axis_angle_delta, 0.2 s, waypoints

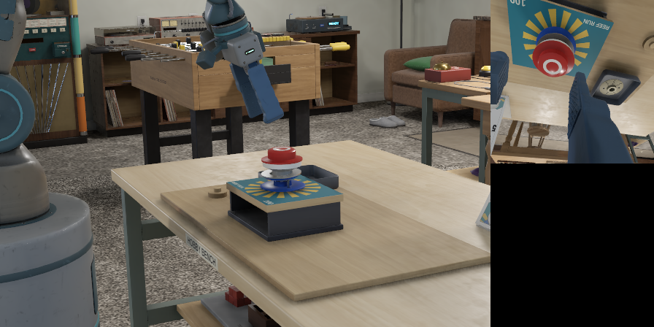R 495 13 227, 32 9 -94, 0 100 9, 69. Camera -70 -1352 460, 36 91 -22, 93 -37 -4

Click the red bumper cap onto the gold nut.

position: -2.9 -0.1 2.2; rotation: 0.01 0.66 0.75 0.9
